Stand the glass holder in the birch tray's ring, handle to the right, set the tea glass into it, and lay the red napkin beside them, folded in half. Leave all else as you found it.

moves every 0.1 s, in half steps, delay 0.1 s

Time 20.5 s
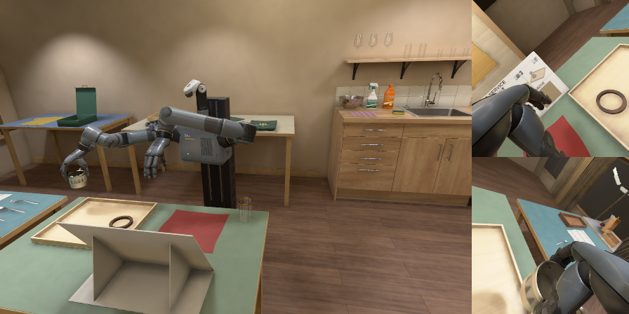C521 R308636547500600500411500455065t517507624i527588625m506589625r484582621e324621643 L417618516500600500532500595096t517513622i529394623m506393625r482393621e517587540

R591528441499446498500 L618538499502496499500
R596528440499444498500 L620538498502496499500
R596530440500444500500 L620538498500494500500
R594530439500444500500 L621538500500494500500
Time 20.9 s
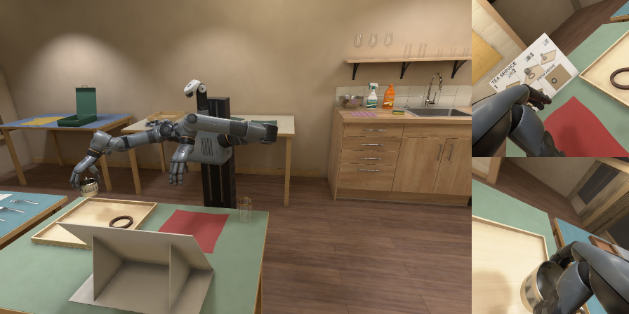C521 R327642534500600501436500423065t517507624i527588625m506589625r484582621e326626636 L443626516499600500528500596096t517513622i529394623m506393625r482393621e542589552

R594530439499442498500e513518456 L620538498502494499500
R594528439499442498500e515516455 L620538498502494499500
R593530440499444498500 L620536498502494499500
R591530441499446498500 L621536500500494500500
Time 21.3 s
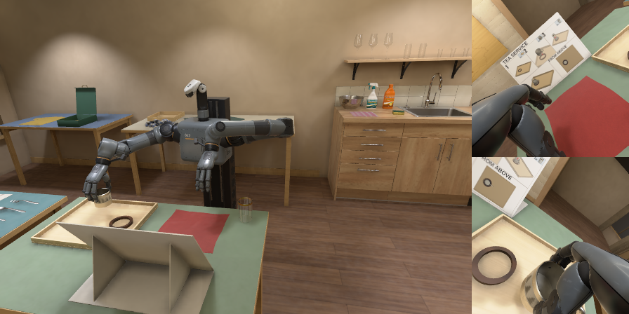C521 R348649520500600501474501403065t517507624i527588625m506589625r484582621e330631625 L469635516499600500524500597096t517513622i529394623m506393625r482393621e561586576

R585530443499450498500 L620538498500494500500
R564532458499462498500 L615536499500494500500
R538532474499476498500 L607532498502494499500e508476592
R517520489499488498500 L584524499
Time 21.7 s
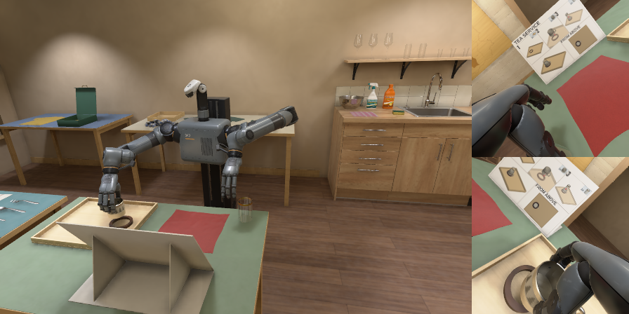C521 R364656510500600501507501400065t517507624i527588625m506589625r484582621e335634616 L495643515500600500520500598096t517513622i529394623m506393625r482393621e565578600

L558516499499498498500
L531510500
hold
L500500500
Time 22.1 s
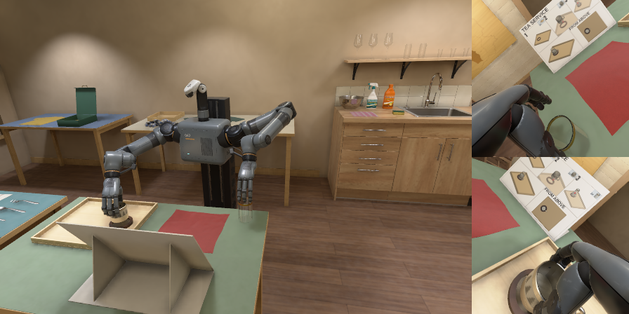C521 R365657509500600500510500401065t517507624i527588625m506589625r484582621e335634616 L505646515500600500519500598096t517513622i529394623m506393625r482393621e565577606

L500500500
R500500500
R504508499500500503500
R507516499498500504500
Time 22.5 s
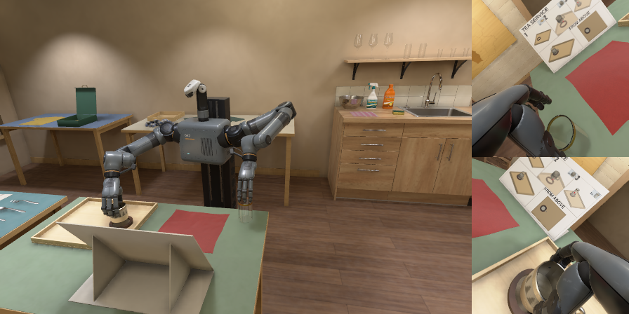C521 R365658509500600500510500401065t517507624i527588625m506589625r484582621e335635616 L505646515500600500519500598096t517513622i529394623m506393625r482393621e565577606

R506520501
R503522500
R501520502
R501516502
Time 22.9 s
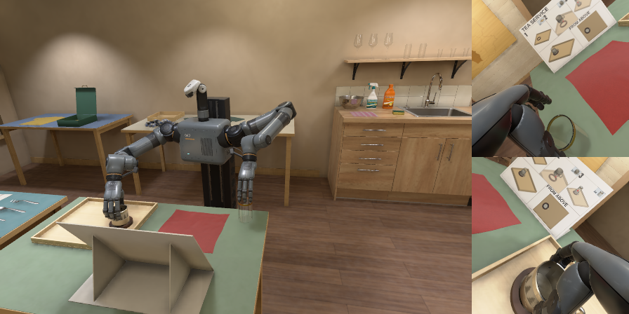C521 R366662509499600499510500401065t517507624i527588625m506589625r484582621e335637617 L505646515500600500519500598096t517513622i529394623m506393625r482393621e565577606

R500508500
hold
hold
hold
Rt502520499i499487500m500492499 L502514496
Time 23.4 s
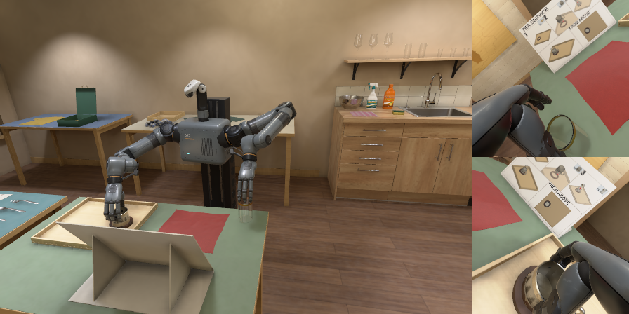C521 R366664509499600499510499401065t517507624i527588625m506589625r484582621e336637617 L505646515500600500519500598096t517513622i529394623m506393625r482393621e565577606

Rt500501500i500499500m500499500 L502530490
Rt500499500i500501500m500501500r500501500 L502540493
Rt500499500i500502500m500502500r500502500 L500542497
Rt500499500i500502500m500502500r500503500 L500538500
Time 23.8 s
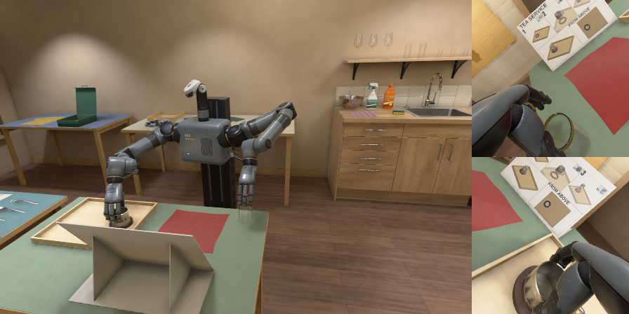C521 R366664509499600499510499401069t517504624i527589625m506590625r484582621e336637617 L506653514500600500519500598096t517513622i529394623m506393625r482393621e565577602

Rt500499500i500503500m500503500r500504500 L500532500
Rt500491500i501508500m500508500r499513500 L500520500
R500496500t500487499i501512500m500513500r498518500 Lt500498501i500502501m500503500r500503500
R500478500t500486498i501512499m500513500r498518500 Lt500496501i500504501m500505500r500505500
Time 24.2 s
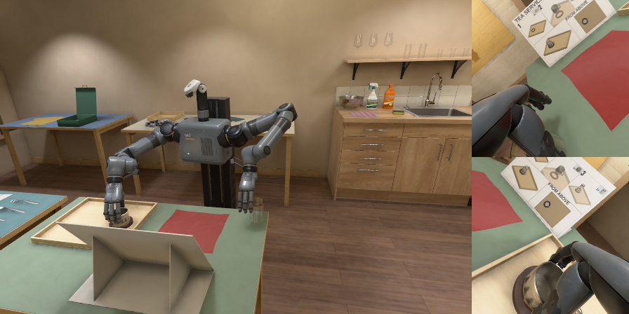C521 R366664509499600499510499401081t517498624i528596625m506596625r483592621e336637617 L505659514500600500519500598096t517513622i529394624m506393625r482393621e565578600

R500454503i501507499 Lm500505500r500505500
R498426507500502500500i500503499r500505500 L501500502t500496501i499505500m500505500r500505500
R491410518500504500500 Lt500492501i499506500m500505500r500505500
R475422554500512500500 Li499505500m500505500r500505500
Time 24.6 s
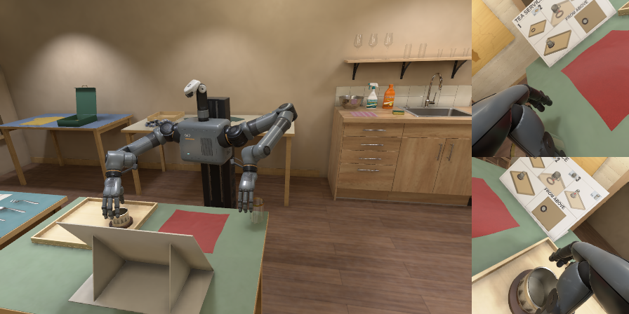C521 R366652510499600499509499400096t517488622i529606624m506607625r482607621e334632616 L506659514500600500519500598091t517508623i528401625m506400625r483400621e565578600

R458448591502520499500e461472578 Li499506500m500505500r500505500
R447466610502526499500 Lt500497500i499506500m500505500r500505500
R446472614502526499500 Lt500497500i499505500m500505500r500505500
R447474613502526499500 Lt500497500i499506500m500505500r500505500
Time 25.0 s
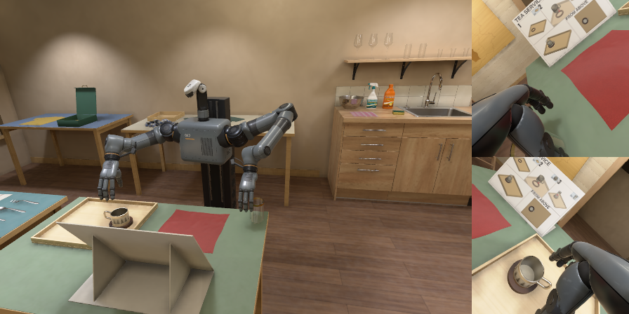C521 R357641529499600499494499400096t517487622i529606623m506607625r482607621e326626636 L505659514500600500519500598077t517500624i528408625m506406624r483406621e565578600

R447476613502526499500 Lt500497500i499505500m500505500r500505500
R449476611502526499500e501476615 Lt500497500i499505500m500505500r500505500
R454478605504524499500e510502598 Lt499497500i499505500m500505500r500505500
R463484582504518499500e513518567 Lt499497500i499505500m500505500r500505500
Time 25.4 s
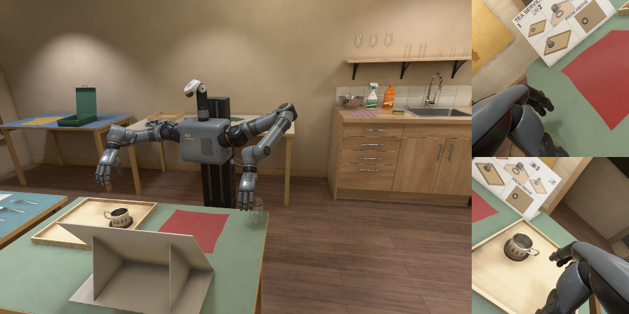C521 R346635553500600499475499403096t517487622i529606623m506607625r482607621e326622660 L506659514500600500519500598067t517497624i527414625m506412625r484412621e565578600

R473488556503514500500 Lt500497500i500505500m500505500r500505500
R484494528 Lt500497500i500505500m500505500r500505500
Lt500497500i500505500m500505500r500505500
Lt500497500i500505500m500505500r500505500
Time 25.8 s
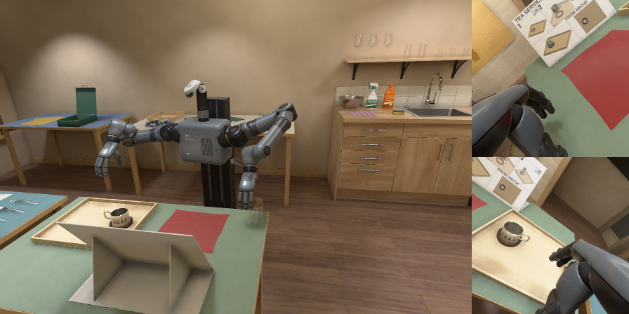C521 R341633563500600500467500406096t517487622i529606623m506607625r482607621e328625666 L506659514500600500519500598057t517493624i526421625m506418625r484419621e565578600

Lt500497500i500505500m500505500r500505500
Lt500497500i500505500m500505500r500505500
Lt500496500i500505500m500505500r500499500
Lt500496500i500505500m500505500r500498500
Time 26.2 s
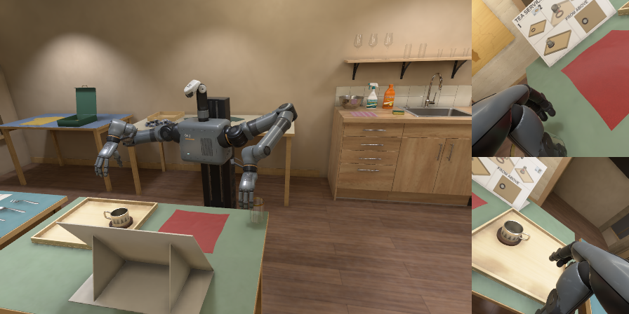C521 R341633563500600500467500406096t517487622i529606623m506607625r482607621e327625666 L506659514500600500519500598048t517490624i526427625m506424625r485424621e565578600

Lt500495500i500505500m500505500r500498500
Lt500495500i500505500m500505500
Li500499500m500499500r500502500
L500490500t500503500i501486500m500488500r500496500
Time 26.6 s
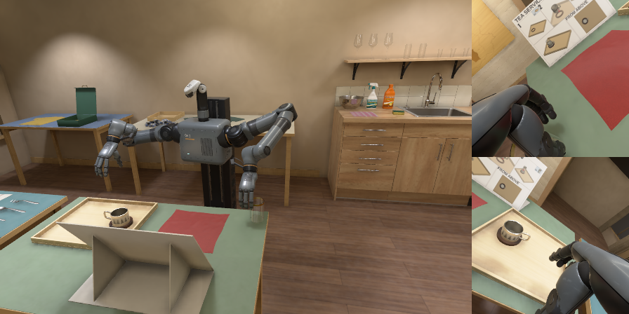C521 R341633563500600500467500406096t517487622i529606623m506607625r482607621e327625666 L506659514500600500519500598036t517484624i525433625m506431625r485422621e565578600

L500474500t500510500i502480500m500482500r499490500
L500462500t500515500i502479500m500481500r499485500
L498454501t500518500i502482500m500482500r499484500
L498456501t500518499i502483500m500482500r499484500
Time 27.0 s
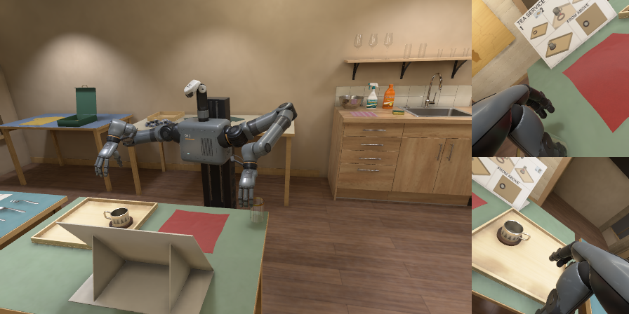C521 R341633563500600500467500406096t517487622i529606623m506607625r482607621e327625666 L506653514500600500519500598068t517495624i527411625m506411625r484410621e565577603

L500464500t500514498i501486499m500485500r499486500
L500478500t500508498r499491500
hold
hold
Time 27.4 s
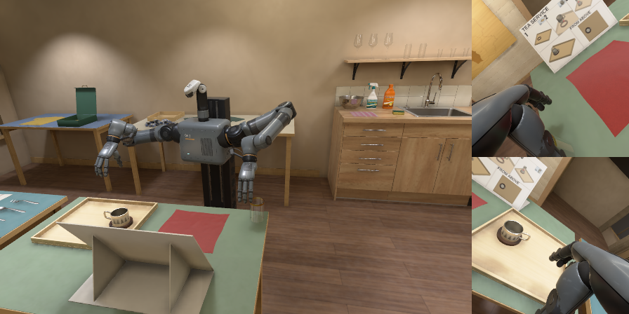C521 R341633563500600500467500406096t517487622i529606623m506607625r482607621e327625666 L505646514500600500519500598096t517512622i529395624m506394625r482394621e565577605

hold
hold
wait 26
L514500499
L530500496
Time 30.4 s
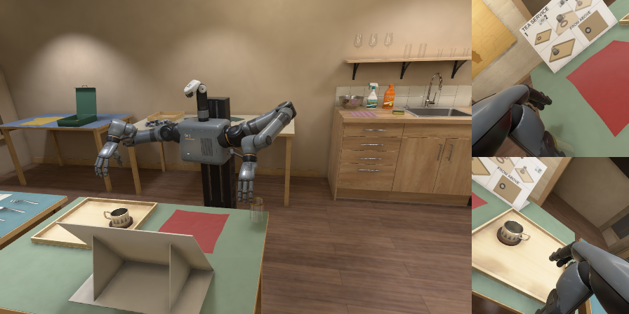C521 R341633563500600500467500406096t517487622i529606623m506607625r482607621e327625666 L506646514500600500519500598096t517513622i529396624m506393625r482393621e565576605

L545498495
L551498492
L546500493
L535500495
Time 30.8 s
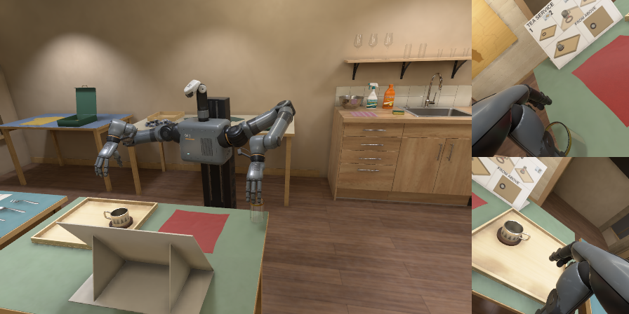C521 R341633563500600500467500406096t517487622i529606623m506607625r482607621e327625666 L516646512500600500519500598096t517513622i529396624m506393625r482393621e564576610

L519500498
R498500501
hold
hold
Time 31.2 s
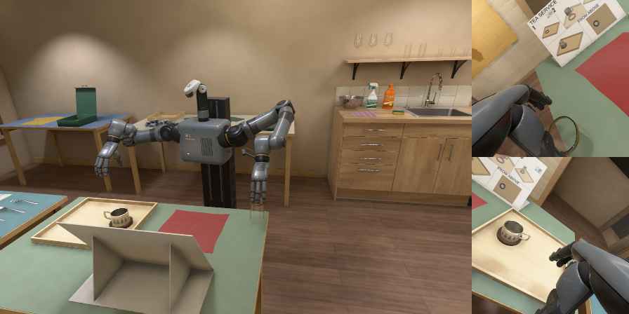C521 R341633563500600500467500406096t517487622i529606623m506607625r482607621e328625666 L519646512500600500519500598096t517513622i529396624m506393625r482393621e564576611

hold
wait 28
L497514503e505506496
L497530505
L498538504
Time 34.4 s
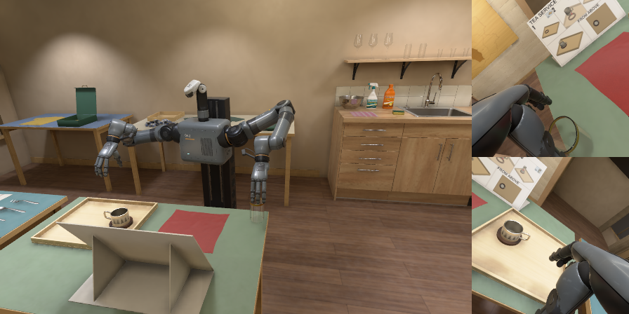C521 R341633563500600500467500406096t517487622i529606623m506607625r482607621e328625666 L518648512500600500519500598096t517513622i529396624m506393625r482393621e565576610

L501542502
L500538500
L500532500
L500518500
